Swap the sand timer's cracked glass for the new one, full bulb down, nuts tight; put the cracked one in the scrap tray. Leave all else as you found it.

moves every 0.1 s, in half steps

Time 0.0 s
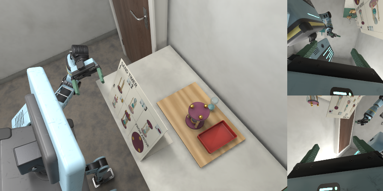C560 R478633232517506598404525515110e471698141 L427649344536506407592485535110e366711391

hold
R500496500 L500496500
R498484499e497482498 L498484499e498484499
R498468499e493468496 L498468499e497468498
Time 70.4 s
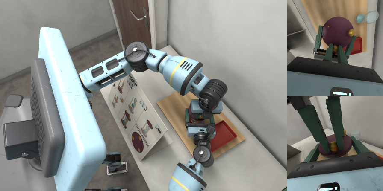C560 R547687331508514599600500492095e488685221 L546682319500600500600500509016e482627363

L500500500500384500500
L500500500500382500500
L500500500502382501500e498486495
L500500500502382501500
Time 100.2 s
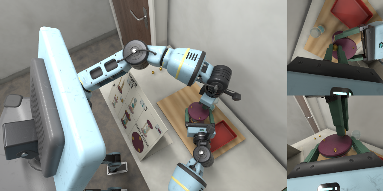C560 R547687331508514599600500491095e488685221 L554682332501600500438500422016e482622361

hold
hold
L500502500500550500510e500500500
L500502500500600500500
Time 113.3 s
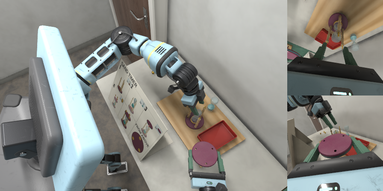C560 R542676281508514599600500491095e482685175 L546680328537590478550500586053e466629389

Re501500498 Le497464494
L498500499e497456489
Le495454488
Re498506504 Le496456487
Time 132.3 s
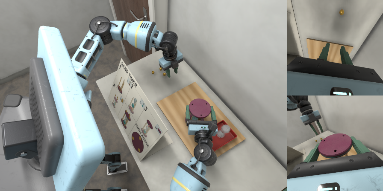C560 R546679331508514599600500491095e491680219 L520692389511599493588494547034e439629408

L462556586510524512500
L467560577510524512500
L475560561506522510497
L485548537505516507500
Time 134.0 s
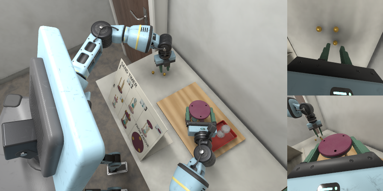C560 R547683330508514599600500491095e490682220 L512709408500600500597500526031e437635410

R500510500
R500510500
R500510500
R500512500
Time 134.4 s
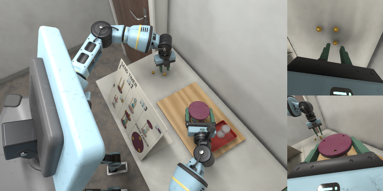C560 R547685331508514599600500491095e489683220 L512709408500600500597500526031e437635410

R500512500
R498510499
hold
R500502500
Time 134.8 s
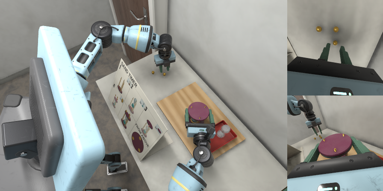C560 R547687331508514599600500491095e488684220 L512709408500600500597500526031e437635410

hold
hold
L501510498
L501520498
L502532501
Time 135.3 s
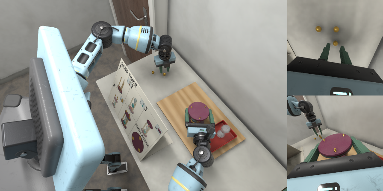C560 R547687331508514599600500491095e488684220 L512711408500600500597500526031e437636410

L502542501
L500538500
L500524500
L500512500
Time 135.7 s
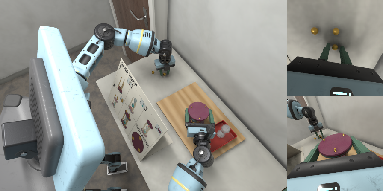C560 R547687331508514599600500491095e488684220 L512719408500600500597500526031e439638409

hold
hold
hold
L500500500500500500478
hold
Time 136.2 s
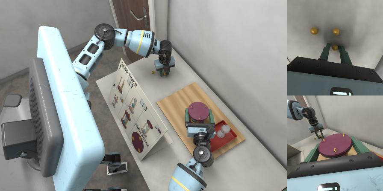C560 R547687331508514599600500491095e488684220 L512719408500600500597500526026e439639409

hold
hold
L500492500
L502480501500498500500
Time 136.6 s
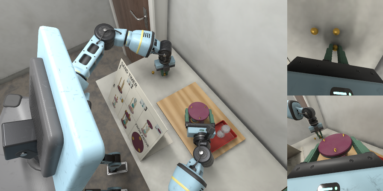C560 R547687331508514599600500491095e488684220 L512719408500600500597500526016e439638409

L505462494500478500500
L510442480502442501500
L520432465502416501500
L528434451500408500500
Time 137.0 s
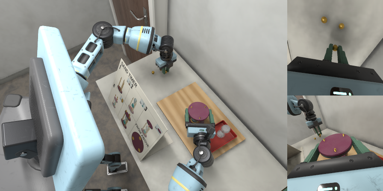C560 R547687331508514599600500491095e488684220 L514707404500600500580500560016e439635409

L532440442500404500500
L534448439502404501500e535468475
L536452435502404501500e542466472
L539456430500400500500e543468468
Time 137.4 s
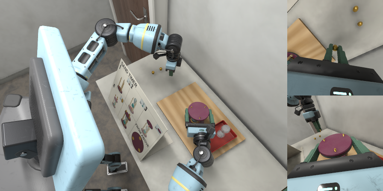C560 R547687331508514599600500491095e489684220 L522695391500600500520500598016e447628404

L541460429500400500500e545472465
L542460427500400500500e548470460
L541464425500400500500e547472457
L542466423502398501500e549470449
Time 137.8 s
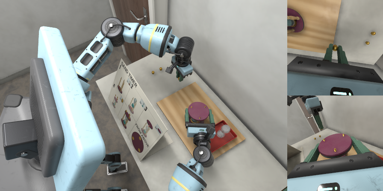C560 R547687331508514599600500491095e489684220 L531687374500600500446500584016e457622395

L545466422503396499500e550470443
L547470418501392498500e551470436
L546472416500390500500e546476434
L548472417500392500500e549482427
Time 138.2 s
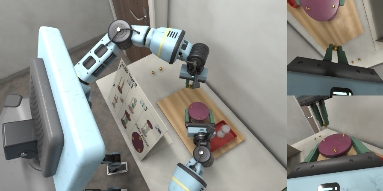C560 R547687331508514599600500491095e489684220 L541679356500600500402500519016e468616381

L547478414500390500500e549484419
L546484416501394498500
L546492420501400498500
L535502437500418500500
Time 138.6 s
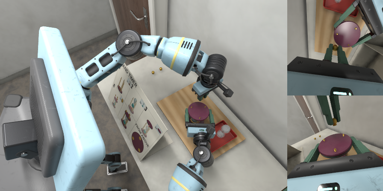C560 R547687331508514599600500491095e489684220 L551676338500600500418500443016e478614363

L522510462500446500500
L511512483500470500500
L503508495500488500500
hold
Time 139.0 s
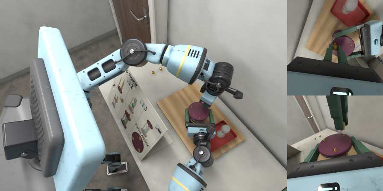C560 R547687331508514599600500491095e489684220 L554678332500600500437500422016e481615357

hold
L502508501500500500500
L504514502
L501518503
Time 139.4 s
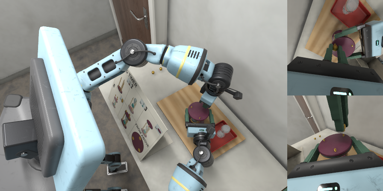C560 R547687331508514599600500491095e489684220 L554679332500600500437500422016e482616357

L499518502
L500516500
L500512500500508500500
L500508500500548500500
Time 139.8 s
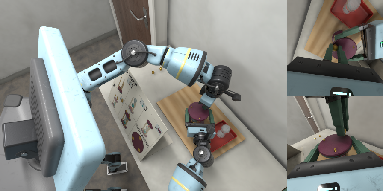C560 R547687330508514599600500491095e489684220 L554682332500600500435500424016e482617357

L500504500500594500500
L500504500497616501500
L500504500497620501500
L500504500500620500500
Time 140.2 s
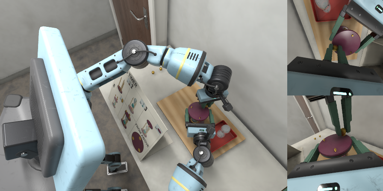C560 R547687330509514599600500491095e489684220 L554682332500600500402500481016e482620359

L500504500500618500500
L500504500499618502500e501510503
L500504500499620502500
L500504500500620500500
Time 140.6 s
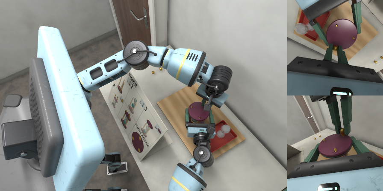C560 R547687330509514599600500491095e488684220 L554682332500600500424500565016e482622360

L500504500498620499500
L500504500497620501500
L500504500499618502500
L502504501500618500500e503504499
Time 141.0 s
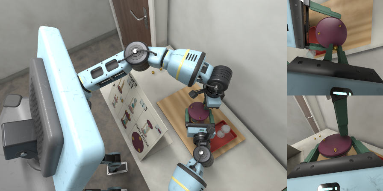C560 R547687330509514599600500491095e488684220 L554682332500600500514500599016e483625361

L502504501498620499500
L500504500499618502500
L502504501499620502500
L502504501499620502500
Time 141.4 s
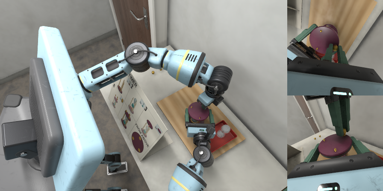C560 R547687330509514599600500491095e489684220 L554682332500600500586500550016e483626361

L501504503498618499500
L502504501498618499500
L502504501499618502500
L502504501500620500500e499504502
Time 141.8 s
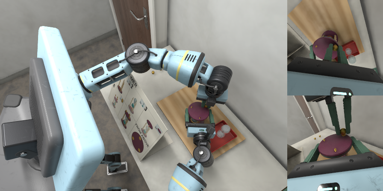C560 R547687331509514599600500491095e489684220 L554682332500600500594500465016e483628362

L502504501500620500500
L502504501500618500500
L502504501500614500500
L502504501499614502500
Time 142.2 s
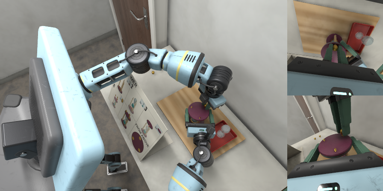C560 R547687331509514599600500491095e488684221 L554682332500600500532500405016e483629363

L502504501499612502500
L502504501498576499500
L502504501498530499500
hold
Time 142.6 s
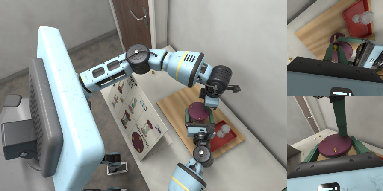C560 R547687331509514599600500491095e488684221 L554682332500600500479500402016e483631363

hold
L500500500
hold
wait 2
L502500501500492500510
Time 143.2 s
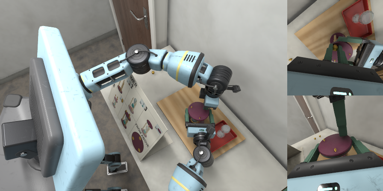C560 R547687331508514599600500491095e488684220 L554682332500600500478500403016e483631363

L502502501500454500500
L500504500502412501500
L500502500502392501500
L500500500500388500500
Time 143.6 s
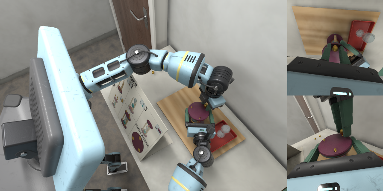C560 R547687331508514599600500491095e488684220 L554683333500600500543500410026e483631362

L500500500501388498500
L500500500501388498500
L500500500500388500500e499488497
L500500500500384500500
